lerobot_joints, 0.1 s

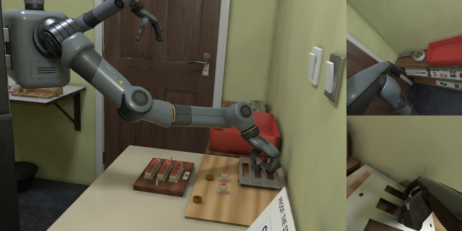R joints 30 37 -9 52 10 -60 56, 641 -567 19, -1 2 -100, 58 -81 -2, 4, tips 17 30 108, 25 59 109, 6 44 66, -13 40 59. L joints 66 60 -37 116 62 -98 60, 588 148 413, 0 0 -100, -100 0 0, 96, tips 17 13 122, 29 -106 123, 6 -107 125, -18 -107 121. Torso joints 670. Camera -250 -1318 506, 54 80 -26, 83 -55 5
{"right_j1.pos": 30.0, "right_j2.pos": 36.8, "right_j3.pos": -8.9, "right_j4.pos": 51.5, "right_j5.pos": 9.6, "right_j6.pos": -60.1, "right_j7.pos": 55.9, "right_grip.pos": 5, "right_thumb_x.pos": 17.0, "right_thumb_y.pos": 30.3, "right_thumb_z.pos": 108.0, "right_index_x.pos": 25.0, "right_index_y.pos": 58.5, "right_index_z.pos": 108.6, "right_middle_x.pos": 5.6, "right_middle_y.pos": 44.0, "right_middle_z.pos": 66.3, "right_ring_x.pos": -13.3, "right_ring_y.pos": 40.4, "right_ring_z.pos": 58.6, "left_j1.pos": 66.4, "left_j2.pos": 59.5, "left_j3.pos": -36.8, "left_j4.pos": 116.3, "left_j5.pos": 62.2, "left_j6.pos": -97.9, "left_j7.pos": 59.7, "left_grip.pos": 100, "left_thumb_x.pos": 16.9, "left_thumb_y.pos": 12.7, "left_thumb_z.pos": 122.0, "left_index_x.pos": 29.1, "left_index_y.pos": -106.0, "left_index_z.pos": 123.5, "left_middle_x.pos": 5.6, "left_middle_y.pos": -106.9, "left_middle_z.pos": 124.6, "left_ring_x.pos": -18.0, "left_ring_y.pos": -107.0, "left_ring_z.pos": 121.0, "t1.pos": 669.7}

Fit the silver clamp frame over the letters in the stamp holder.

{"right_j1.pos": 29.6, "right_j2.pos": 37.3, "right_j3.pos": -8.3, "right_j4.pos": 53.7, "right_j5.pos": 9.9, "right_j6.pos": -61.9, "right_j7.pos": 55.4, "right_grip.pos": 0, "right_thumb_x.pos": 18.3, "right_thumb_y.pos": 41.2, "right_thumb_z.pos": 102.6, "right_index_x.pos": 24.0, "right_index_y.pos": 49.6, "right_index_z.pos": 103.9, "right_middle_x.pos": 5.6, "right_middle_y.pos": 44.0, "right_middle_z.pos": 64.8, "right_ring_x.pos": -13.2, "right_ring_y.pos": 41.2, "right_ring_z.pos": 57.8, "left_j1.pos": 66.3, "left_j2.pos": 59.7, "left_j3.pos": -36.7, "left_j4.pos": 116.4, "left_j5.pos": 62.3, "left_j6.pos": -97.9, "left_j7.pos": 59.7, "left_grip.pos": 100, "left_thumb_x.pos": 16.9, "left_thumb_y.pos": 12.7, "left_thumb_z.pos": 122.0, "left_index_x.pos": 29.1, "left_index_y.pos": -106.0, "left_index_z.pos": 123.5, "left_middle_x.pos": 5.6, "left_middle_y.pos": -106.9, "left_middle_z.pos": 124.6, "left_ring_x.pos": -18.0, "left_ring_y.pos": -107.0, "left_ring_z.pos": 121.0, "t1.pos": 669.8}
